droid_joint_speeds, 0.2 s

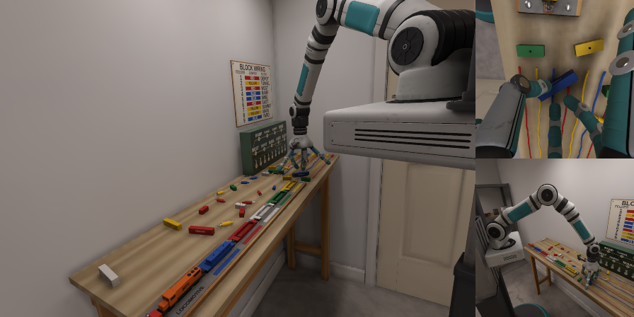R joints 24 54 92 0 34 5, 574 -232 46, -1 1 -100, 87 -50 -1, 26, tips 0 -21 147, 112 -36 130, 13 17 146, -12 17 147, -113 -37 129. Torso joints 822. Base. Camera -109 619 370, 78 -57 -24, -60 -79 -9

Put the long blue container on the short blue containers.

[0.02, 0.06, -0.07, 0.00, 0.01, -0.02, 0.83, 0.000, 0.000, 0.000, 0.000, 0.000, 0.000, 0.000, 0.000, 0.000, 0.000, 0.000, 0.000, 0.000, 0.000, 0.000, 0.000, 0.000, 0.000, 0.00]
